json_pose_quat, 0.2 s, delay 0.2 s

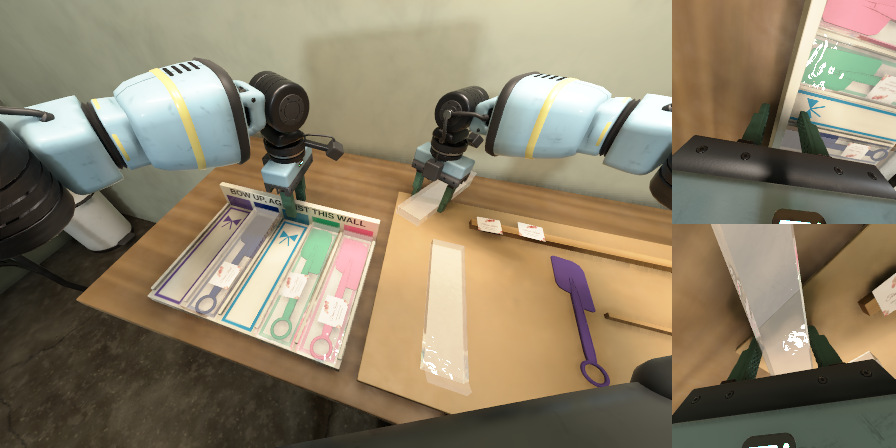R 617 -293 30, -8 4 -100, -82 -57 5, 62. L 601 20 74, 0 0 -100, -90 43 0, 40. Base. Head -8 49. Camera 218 -11 438, 65 -9 -75, -14 -99 0
{"right": {"position": [0.617, -0.293, 0.030], "rotation": [0.002, 0.884, -0.466, -0.044], "gripper": 0.062}, "left": {"position": [0.601, 0.020, 0.074], "rotation": [0.000, 0.532, -0.847, 0.002], "gripper": 0.040}, "base": [0.000, 0.000, 0.000], "head": [-0.141, 0.854]}

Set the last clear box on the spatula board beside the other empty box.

{"right": {"position": [0.614, -0.292, 0.035], "rotation": [0.002, 0.882, -0.470, -0.044], "gripper": 0.059}, "left": {"position": [0.601, 0.021, 0.080]}}
